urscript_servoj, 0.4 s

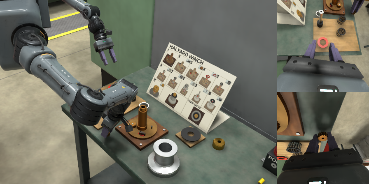R joints 72 65 -102 117 -67 1 4, 301 -270 41, -24 24 -94, -71 -70 0, 32. L joints 67 70 -88 127 -36 -1 -115, 403 137 158, 22 -68 -70, -95 -31 0, 44. Torso joints 487. Base. Camera 121 -1312 1050, 24 77 -60, 96 -27 3
servoj([1.2618, 1.1323, -1.7752, 2.0370, -1.1615, 0.0221, 0.0759]) # right
rq_move(167) # right
servoj([1.1663, 1.2164, -1.5376, 2.2174, -0.6251, -0.0246, -1.9994]) # left
rq_move(136) # left
set_torso([0.487])
set_base([0.000, 0.000, 0.0000])

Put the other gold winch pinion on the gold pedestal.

servoj([1.3840, 1.1142, -1.7621, 1.8134, -1.3010, 0.1834, -0.1736]) # right
rq_move(255) # right
servoj([1.1650, 1.2155, -1.5384, 2.2158, -0.6240, -0.0251, -2.0011]) # left
